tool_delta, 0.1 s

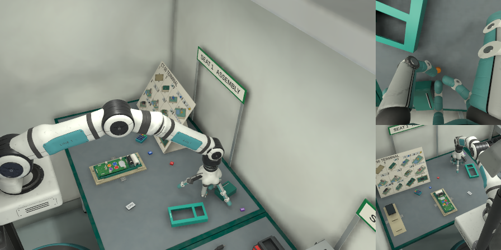R 165 1159 953, 0 100 0, 35 0 94, 18, tips 0 -17 133, 113 -37 129, 10 13 133, -10 14 132, -112 -36 130. Base. Camera 1182, 5 64 77, 100 -7 0

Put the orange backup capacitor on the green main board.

R500499512499501500499t500500500i500500500m500500500r500500500l498499498 B500500500
